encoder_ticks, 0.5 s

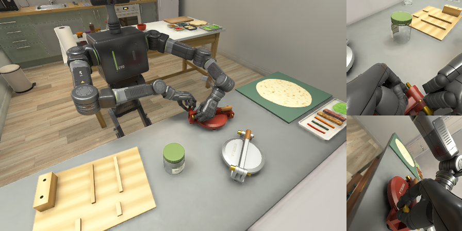R joints 83 16 -95 99 -135 36 -154, 461 146 1020, 35 20 -92, 24 93 29, 8, tips 16 38 124, 24 55 126, 6 66 127, -10 43 56, -22 42 51. L joints 74 36 -74 65 113 -74 -10, 520 140 1011, -53 -27 -80, -67 72 19, 0, tips 21 -44 80, 16 -55 126, 6 -44 74, -10 -40 66, -22 -38 60. Torso joints 370. Base. Camera 950 -323 1593, -59 44 -68, 60 80 -1
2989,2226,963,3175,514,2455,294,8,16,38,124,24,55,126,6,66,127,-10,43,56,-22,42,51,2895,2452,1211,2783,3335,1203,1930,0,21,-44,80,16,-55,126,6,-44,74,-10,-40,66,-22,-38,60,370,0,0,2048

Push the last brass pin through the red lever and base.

2981,2219,971,3183,485,2483,317,14,16,35,124,25,58,125,7,70,127,-11,43,55,-21,41,51,2907,2412,1212,2722,3332,1178,1915,0,22,-45,81,24,-20,108,6,-44,74,-10,-40,66,-22,-38,60,371,0,0,2048
